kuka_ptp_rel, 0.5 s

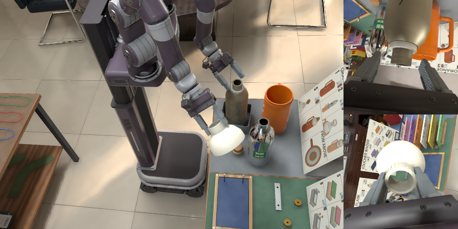R joints 39 -6 37 130 0 -29 -141, 354 -430 459, 57 -47 -68, -82 -33 -46, 55. L joints -37 37 44 108 -1 -62 0, 401 -69 289, 63 -48 -61, 61 79 0, 80. Torso joints 918. Base. Camera 423 -1042 1344, -20 58 -79, 98 16 -13

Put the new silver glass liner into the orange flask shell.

R: PTP_REL {A1 0.00, A2 0.06, A3 -0.03, A4 -0.08, A5 0.01, A6 0.07, A7 -0.01}
R: GRIP(40.3)
L: PTP_REL {A1 -2.17, A2 -5.02, A3 -9.01, A4 -2.56, A5 0.41, A6 15.80, A7 -0.19}
